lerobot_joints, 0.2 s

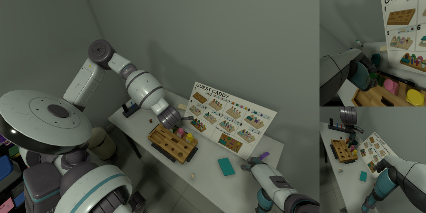R joints 25 69 60 116 103 -106 -14, 453 -565 1064, 0 1 -100, 83 56 0, 119, tips 21 -14 152, 30 130 154, 6 130 155. L joints 155 4 -109 113 93 -97 150, 589 -123 909, 0 0 -100, -67 -74 0, 19, tips 22 -38 153, 33 -77 154, 9 -77 154. Torso joints 278. Camera 221 -455 1634, 45 50 -74, 63 -76 -13
{"right_j1.pos": 25.5, "right_j2.pos": 69.1, "right_j3.pos": 59.5, "right_j4.pos": 115.5, "right_j5.pos": 102.6, "right_j6.pos": -105.9, "right_j7.pos": -14.0, "right_grip.pos": 100, "right_thumb_x.pos": 21.3, "right_thumb_y.pos": -13.6, "right_thumb_z.pos": 151.9, "right_index_x.pos": 29.9, "right_index_y.pos": 129.6, "right_index_z.pos": 153.6, "right_middle_x.pos": 5.8, "right_middle_y.pos": 130.3, "right_middle_z.pos": 154.5, "left_j1.pos": 155.1, "left_j2.pos": 4.0, "left_j3.pos": -109.4, "left_j4.pos": 112.7, "left_j5.pos": 93.0, "left_j6.pos": -96.6, "left_j7.pos": 149.6, "left_grip.pos": 16, "left_thumb_x.pos": 21.9, "left_thumb_y.pos": -37.9, "left_thumb_z.pos": 152.5, "left_index_x.pos": 33.5, "left_index_y.pos": -77.1, "left_index_z.pos": 154.4, "left_middle_x.pos": 9.1, "left_middle_y.pos": -77.3, "left_middle_z.pos": 153.8, "t1.pos": 278.2}

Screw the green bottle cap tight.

{"right_j1.pos": 25.4, "right_j2.pos": 69.1, "right_j3.pos": 59.5, "right_j4.pos": 115.6, "right_j5.pos": 102.6, "right_j6.pos": -105.9, "right_j7.pos": -14.0, "right_grip.pos": 100, "right_thumb_x.pos": 21.2, "right_thumb_y.pos": -13.5, "right_thumb_z.pos": 151.9, "right_index_x.pos": 30.0, "right_index_y.pos": 129.5, "right_index_z.pos": 153.6, "right_middle_x.pos": 5.7, "right_middle_y.pos": 130.2, "right_middle_z.pos": 154.5, "left_j1.pos": 151.0, "left_j2.pos": 10.8, "left_j3.pos": -105.7, "left_j4.pos": 120.7, "left_j5.pos": 77.1, "left_j6.pos": -92.6, "left_j7.pos": 130.7, "left_grip.pos": 3, "left_thumb_x.pos": 21.9, "left_thumb_y.pos": -50.9, "left_thumb_z.pos": 149.5, "left_index_x.pos": 32.5, "left_index_y.pos": -70.5, "left_index_z.pos": 152.9, "left_middle_x.pos": 9.1, "left_middle_y.pos": -71.3, "left_middle_z.pos": 151.8, "t1.pos": 278.9}
